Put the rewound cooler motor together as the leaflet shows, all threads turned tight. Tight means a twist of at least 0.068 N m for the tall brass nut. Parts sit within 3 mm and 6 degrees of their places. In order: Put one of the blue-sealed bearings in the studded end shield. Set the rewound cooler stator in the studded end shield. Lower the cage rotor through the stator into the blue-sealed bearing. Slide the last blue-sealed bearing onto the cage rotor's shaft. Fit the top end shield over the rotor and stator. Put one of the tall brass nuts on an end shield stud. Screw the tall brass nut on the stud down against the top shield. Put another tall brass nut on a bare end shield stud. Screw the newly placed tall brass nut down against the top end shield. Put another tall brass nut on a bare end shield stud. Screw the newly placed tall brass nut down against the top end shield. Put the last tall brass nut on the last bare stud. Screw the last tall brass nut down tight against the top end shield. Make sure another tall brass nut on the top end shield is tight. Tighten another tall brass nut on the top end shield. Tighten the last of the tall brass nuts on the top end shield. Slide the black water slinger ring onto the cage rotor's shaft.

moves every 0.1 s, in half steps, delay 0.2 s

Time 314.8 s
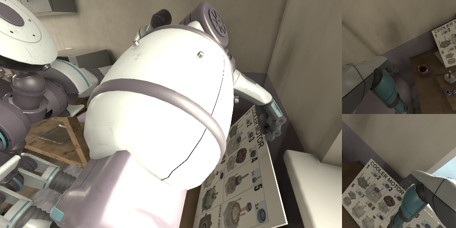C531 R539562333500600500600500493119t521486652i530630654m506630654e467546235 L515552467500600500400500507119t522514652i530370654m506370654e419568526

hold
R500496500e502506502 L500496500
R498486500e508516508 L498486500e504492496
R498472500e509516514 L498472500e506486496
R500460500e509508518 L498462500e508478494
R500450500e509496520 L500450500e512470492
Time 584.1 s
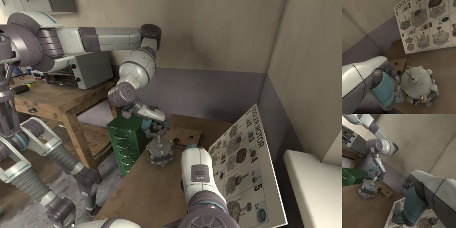C531 R510592325507582556510443582019t524531633i525586635m508554593e399575262 L478613395500600500403500477000t524455633i528431635m509446583e469518492

L502500502496610503500e435458592
L502502502496604503500t501494497i501506497m500499499
L502500502496574501500t500498499i500503499
L501500504496534501500t500501500i500501500m500501501
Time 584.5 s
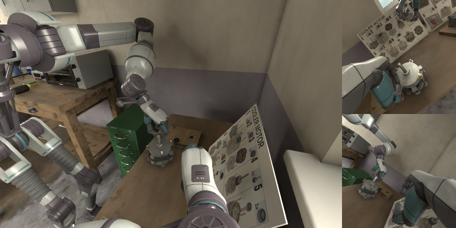C531 R510592325507582556510443582019t524531633i525586635m508554593e399575262 L479613395500600501415499553000t524454633i528430636m509445579e457510512

L501500504496498501500i500500499e488520514
L499502504498474500500t500502500i500499499e494538511
L496502503500444500500t500502500
L496502501500416500500t500503500i500498500e534544459
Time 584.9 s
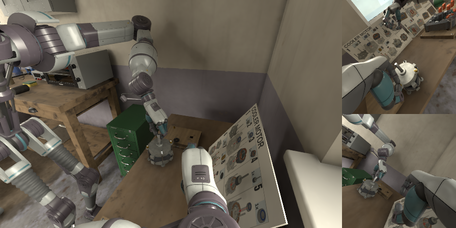C531 R510592325507582556510443582019t524531633i525586635m508554593e399575262 L479613395500600500429500570000t524455633i527430636m509445580e453507517

L496500499500396500500t500503500i500497500
L498500498500384500500i500497500e566542401
L497500496502382500500m500500505e571540380
L497500496504386499500m500500507e567532375
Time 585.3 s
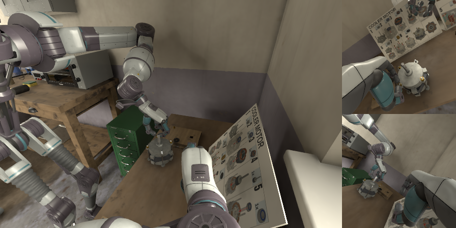C531 R510592325507582556510443582019t524531633i525586635m508554593e399576262 L478613396499600499401499516002t524458633i527426635m509446580e458516511

L495500497504390499500m500500508e554536383
L497498496504384499500m500500507e541546395
L497502494504382499500m500500505
L497500494506418499500m500500503
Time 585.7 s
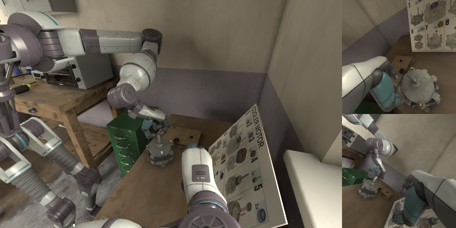C531 R510592325507582556510443582019t524531633i525586635m508554593e399575262 L478613395500600498414499449003t524459633i527425635m509446587e469523490

hold
L498498500502492502500m500500501
hold
L500500500
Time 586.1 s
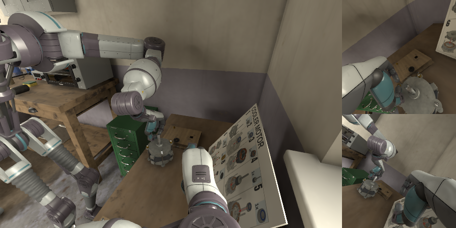C531 R510592325507582556510443582019t524531633i525586635m508554593e399576262 L477613394501600500454500411003t524459633i527425635m509446592e473532478

hold
hold
hold
L502500500
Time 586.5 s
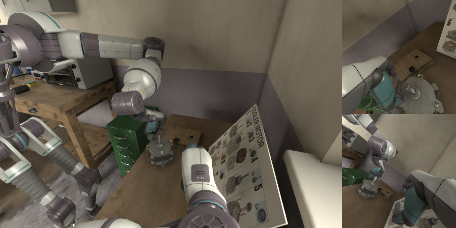C531 R510592325507582556510443582019t524531633i525586635m508554593e399576262 L477613394500600500455500411003t524459633i527425635m509446593e473532478

hold
hold
hold
L498502500t500497500i500503500e503486493
L494502501500498498500t500495500i500505500e504482489
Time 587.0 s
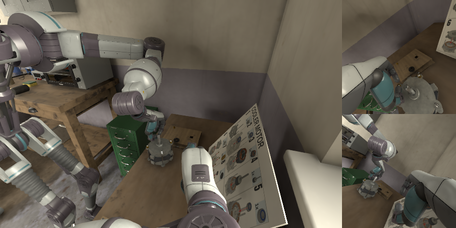C531 R510592325507582556510443582019t524531633i525586635m508554593e399576262 L477613394500600500455500411003t524459633i527425635m509446593e473532478

L496500501500500498500i500505500e504482489
Lt500496500i500505500e501494496
Lt500501500i500501500
Lt500499498i500503498m500500499
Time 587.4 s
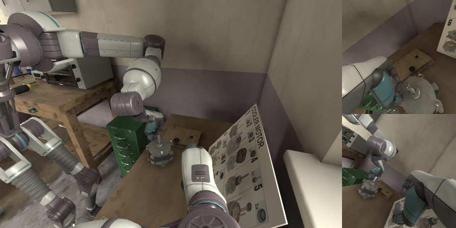C531 R510592325507582556510443582019t524531633i525586635m508554593e399575262 L477613394501600500455500411000t524455633i527429636m509446593e474529477

L500502500500512502500i501503498m500500497
L500502500500532500500t501496498i501504498m500500496
L502500502500570500500m500500496e491464536
L503500504500604500500m500500497
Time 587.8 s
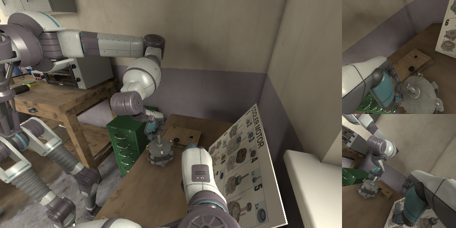C531 R510592325507582556510443582019t524531633i525586635m508554593e399575262 L477613395500600500450500413000t524455633i527430635m509446591e474529477

L503500504500622500500m500500497e466442596
L503500504498624500500t501495498i501505498m500500497e451440610
L502500502498622500500i501506498m500500497
L502500502498618500500t501494498m500500497e430458617
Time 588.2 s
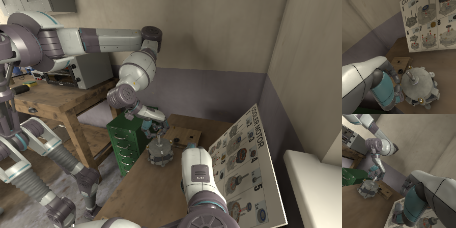C531 R510592325507582556510443582019t524531633i525586635m508554593e399575262 L478613395500600500410500457000t524455633i527430635m509446587e470520489

L502502502496614501500
L500502500496610503500t501493497i501508496m500499497e443454577
L500502500496588501500t500496498i500504498m500500499
L502502502496548501500t500500499i500501500m500500501
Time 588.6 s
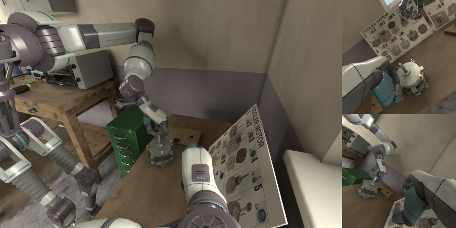C531 R510592325507582556510443582019t524531633i525586635m508554593e399575262 L479613395500600501412500547000t524454633i527429636m509446583e458510510

L500502502498510502500t500501500i501500500e488508518
L500500502498484502500t500502500i500499500
L498502502498456500500e507532493
L496502503500424500500t500502500i499498500
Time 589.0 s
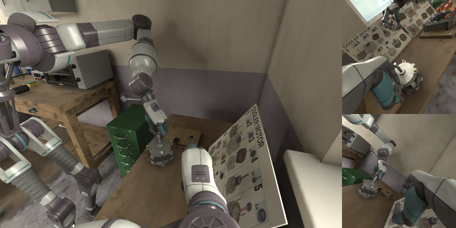C531 R510592325507582556510443582019t524531633i525586635m508554593e399575262 L479613395500600500429500570000t524455633i528429636m509446583e453506517

L494502501500400500500t500503500i500497500e549542434
L496502499502386500500i500497500
L497500496502380500500i500497500e572544382
L497500496504376499500i500499500m500500504e568550373
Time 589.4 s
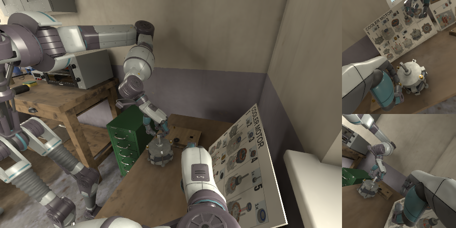C531 R510592325507582556510443582019t524531633i525586635m508554593e399575262 L478613396499600499405500532001t524457633i527426636m509445583e457513512

L495500497504374499500t500498501i500502500m499500510e556556374
L495502495504372499500t500495500i500505500e542568387
L497500494506380499500t500495500i500505500m500500505e529562407
L497502494506420499500t500496500i500505500e519534437
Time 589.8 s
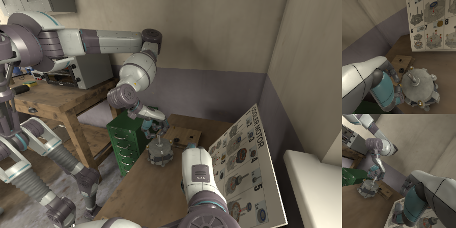C531 R510592325507582556510443582019t524531633i525586635m508554593e399575262 L477613395500600498420498440001t524457633i527425636m508446590e469523490

L500500498504466499500t501502500i501505500e511500466
Lt501501499i501502499e508482485
L500502500502502502500t501498498i501504497m500500498e506478489
L500502498502514502500i500502498m500500496e504480497
